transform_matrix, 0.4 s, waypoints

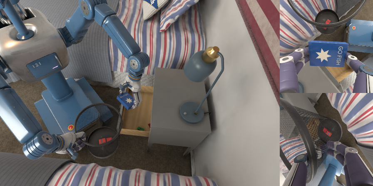R 634 -50 482, -8 45 -89, 15 -88 -46, 0, tips 0 -9 144, 12 8 145, -12 8 145. L 604 241 522, 3 -31 -95, -100 -5 -1, 87, tips 0 56 146, 12 -49 147, -12 -49 147. Camera 990 -12 1256, -43 37 -83, 63 78 2
right matrix: 0.985 0.155 -0.081 0.634 0.175 -0.876 0.449 -0.050 -0.002 -0.456 -0.890 0.482; gripper: 0.000; thumb: 0.000 -0.009 0.144; index: 0.012 0.008 0.145; middle: -0.012 0.008 0.145
left matrix: 0.048 -0.998 0.027 0.604 -0.951 -0.054 -0.305 0.241 0.306 -0.011 -0.952 0.522; gripper: 0.087; thumb: 0.000 0.056 0.146; index: 0.012 -0.049 0.147; middle: -0.012 -0.049 0.147

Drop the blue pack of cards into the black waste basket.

right matrix: 0.985 0.154 -0.082 0.634 0.174 -0.869 0.462 -0.050 0.000 -0.470 -0.883 0.484; thumb: 0.000 0.012 0.131; index: 0.012 -0.003 0.141; middle: -0.012 -0.006 0.139
left matrix: -0.186 -0.982 0.029 0.613 -0.916 0.162 -0.368 0.141 0.356 -0.095 -0.929 0.584; gripper: 0.072; thumb: 0.000 0.043 0.146; index: 0.012 -0.037 0.147; middle: -0.012 -0.038 0.147
